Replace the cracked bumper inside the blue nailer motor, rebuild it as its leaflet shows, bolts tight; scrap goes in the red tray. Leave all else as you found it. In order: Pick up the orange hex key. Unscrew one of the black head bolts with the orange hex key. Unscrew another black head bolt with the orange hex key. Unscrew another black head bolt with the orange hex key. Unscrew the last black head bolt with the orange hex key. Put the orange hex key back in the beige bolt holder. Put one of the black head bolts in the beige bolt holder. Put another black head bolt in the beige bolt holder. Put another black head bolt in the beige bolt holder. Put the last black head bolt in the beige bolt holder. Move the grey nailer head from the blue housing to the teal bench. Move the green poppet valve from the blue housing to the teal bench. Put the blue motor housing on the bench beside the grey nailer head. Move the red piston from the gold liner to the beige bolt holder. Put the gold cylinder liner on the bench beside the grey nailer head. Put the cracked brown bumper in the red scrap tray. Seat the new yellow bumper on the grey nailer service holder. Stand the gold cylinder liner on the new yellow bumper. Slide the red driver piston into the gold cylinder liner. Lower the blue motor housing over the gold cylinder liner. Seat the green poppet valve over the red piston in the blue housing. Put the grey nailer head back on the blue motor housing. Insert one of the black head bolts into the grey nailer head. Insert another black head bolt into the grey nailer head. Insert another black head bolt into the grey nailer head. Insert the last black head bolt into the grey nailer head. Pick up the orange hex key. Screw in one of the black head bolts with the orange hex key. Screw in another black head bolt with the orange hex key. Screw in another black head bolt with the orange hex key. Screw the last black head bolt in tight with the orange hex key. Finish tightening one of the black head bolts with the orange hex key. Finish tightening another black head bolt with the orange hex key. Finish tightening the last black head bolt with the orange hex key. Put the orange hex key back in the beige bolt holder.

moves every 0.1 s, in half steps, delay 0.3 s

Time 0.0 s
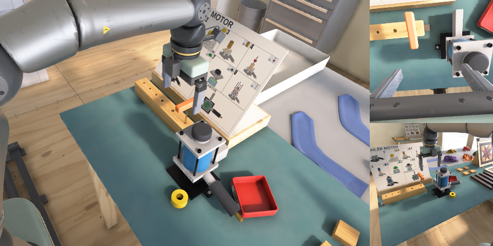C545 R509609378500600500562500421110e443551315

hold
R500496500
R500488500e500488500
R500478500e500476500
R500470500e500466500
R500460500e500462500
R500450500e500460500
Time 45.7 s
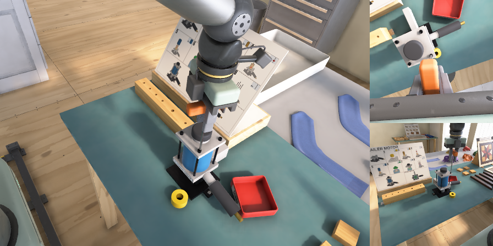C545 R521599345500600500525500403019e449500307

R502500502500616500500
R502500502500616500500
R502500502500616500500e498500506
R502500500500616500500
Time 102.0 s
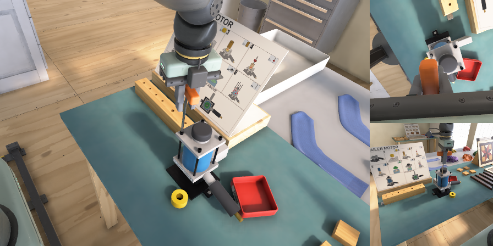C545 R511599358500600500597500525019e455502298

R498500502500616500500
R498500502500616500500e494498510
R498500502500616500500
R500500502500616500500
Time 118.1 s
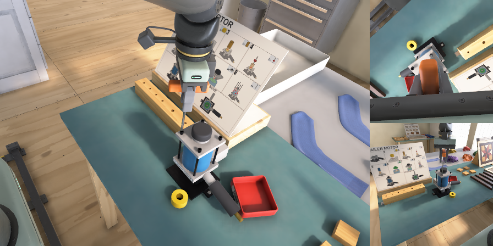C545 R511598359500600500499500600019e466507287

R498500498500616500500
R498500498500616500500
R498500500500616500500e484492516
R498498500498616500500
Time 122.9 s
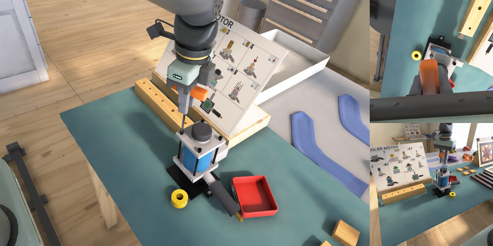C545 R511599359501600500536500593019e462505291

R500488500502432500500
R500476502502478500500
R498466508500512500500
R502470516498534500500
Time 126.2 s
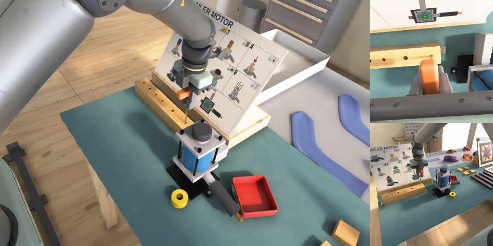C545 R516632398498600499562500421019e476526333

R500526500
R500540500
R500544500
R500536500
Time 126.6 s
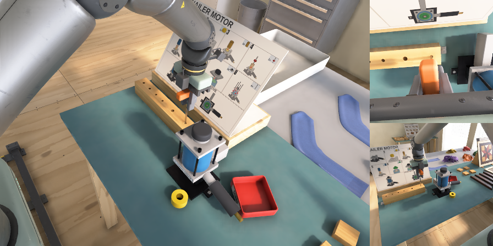C545 R516634398498600499562500421019e476527334

R500524500500500500525
R500510500
hold
hold
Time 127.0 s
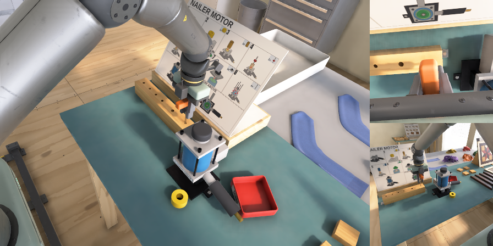C545 R516642398498600499562500421019e478531336

R500498500
R500488500
R500470500
R500444500
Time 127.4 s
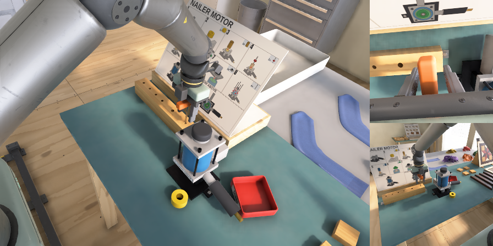C545 R516643398498600499562500421044e479531336

R502422500
R502412496500498500500
R502414490500494500480
R505432478500484500500
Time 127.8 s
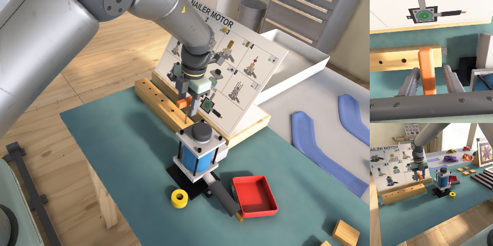C545 R516634398498600499562500421044e477528335

R509454466500474500500
R511472460500468500500
R511480456502466500500
R513484454502464500500
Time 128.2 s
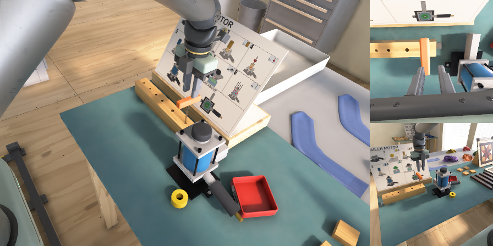C545 R517617395498600499568500427024e472520329

R513484454500464500500
R513484456500466500500
R513482456500466498500
R513482456500464498500e499488460
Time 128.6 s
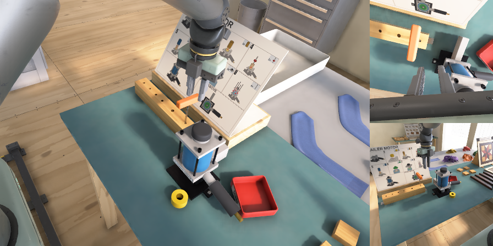C545 R519613385499600500585501448024e471516321

R511486456500464500500
R513494460502470500500
R509506470502476500500
R506518482500486500500
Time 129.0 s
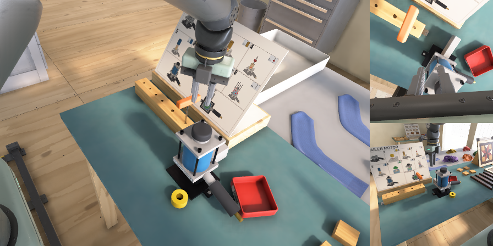C545 R522609375500600499596500472024e471513313

R502526492
R500518498
hold
hold
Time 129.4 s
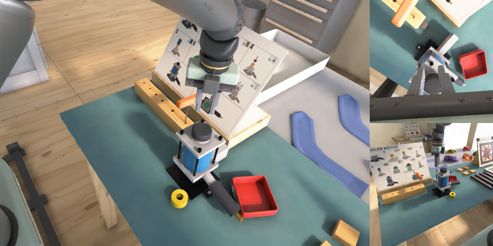C545 R524611369500600500599500487024e471512307

R500508500
R500516500500498500500
R500528500
R500534500
R498530500
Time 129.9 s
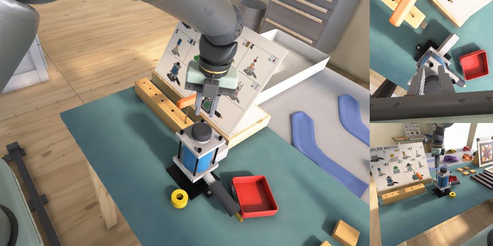C545 R524613369500600500599500487024e472513308

R500520500
R500510500
hold
hold
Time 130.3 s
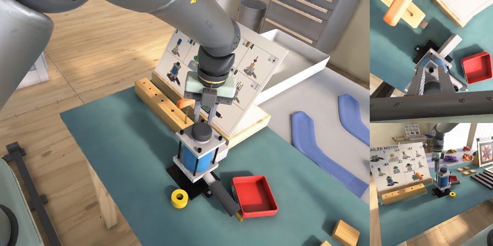C545 R524620369500600500599500488024e475515309

R500500500500500500476
hold
hold
hold
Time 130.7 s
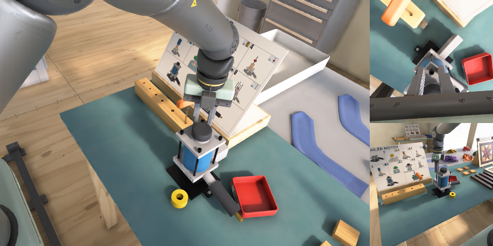C545 R524621369500600500599500488024e475515309

R500496500
R500484500
R500468500
R500442500
R500416500
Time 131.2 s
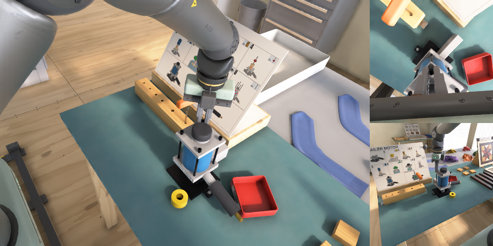C545 R524621369500600500599500488008e475515309

R500400500
R498400502
R494416512
R487440524
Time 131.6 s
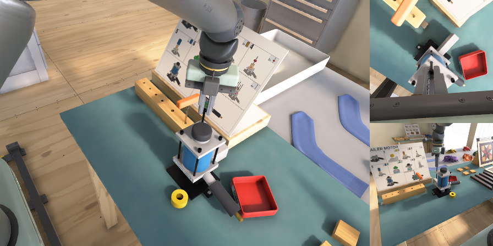C545 R524608369500600500599500488008e470511307

R473478549
R458510571
R452526585
R450530589
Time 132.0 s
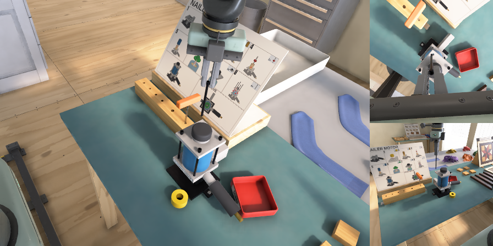C545 R522590372500600500599500488008e464507307

R450530589e513522548
R448530589e513526552
R448530589e509528556
R448528591
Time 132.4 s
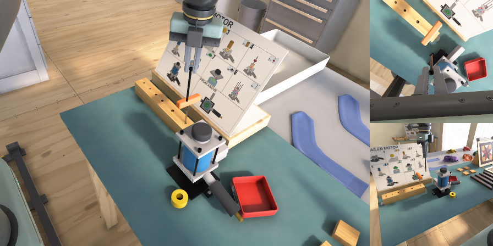C545 R512594389500600500599500488008e465510316

R448528589
R448530587
R448530589
R450530589
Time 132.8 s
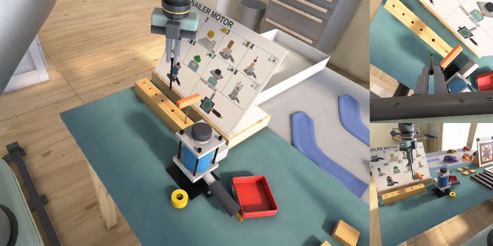C545 R501600409500600500599500488008e467517329

R448530589
R450530587
R454534581
R462538567
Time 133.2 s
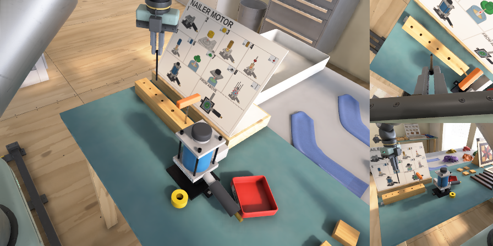C545 R489607428500600500599500488008e466526344

R477538541
R490532516
R500518502
R500504500
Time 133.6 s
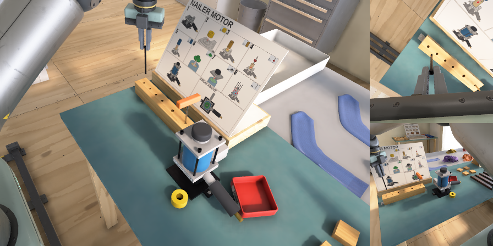C545 R479615446500600500599500488008e462537359

hold
hold
R500510498
R498522498
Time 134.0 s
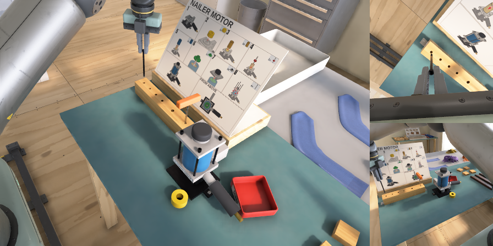C545 R478619448500600500599500488008e461540361

R500530500e510514502
R500530500
R500526500
R500516500
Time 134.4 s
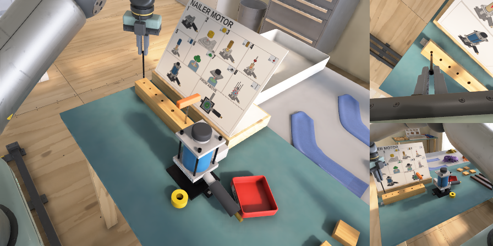C545 R477621447500600500599500488008e461540361

R500508500
hold
hold
R500514500
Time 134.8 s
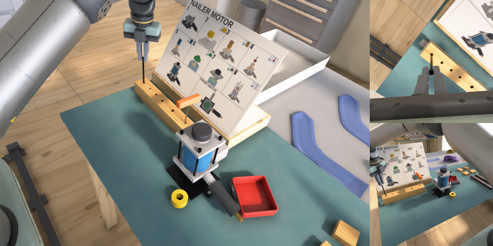C545 R477627448500600500599500488008e463543362

R500528500
R500542500
R500544500
R500536500
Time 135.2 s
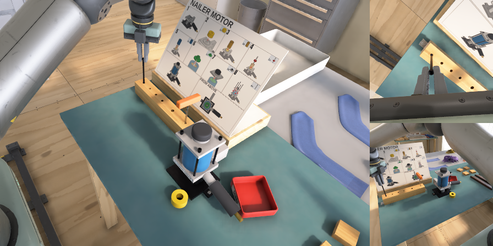C545 R477628447500600500599500488008e463543362

R500524500500500500516
hold
R500502500
hold
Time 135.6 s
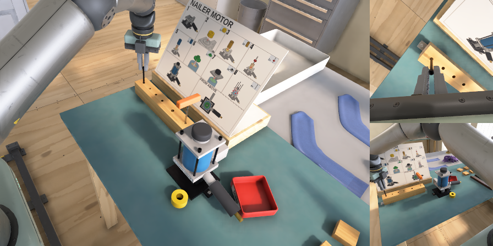C545 R478637448500600500599500488008e464547364

R500498500
R500486500
R500472498
R504454488
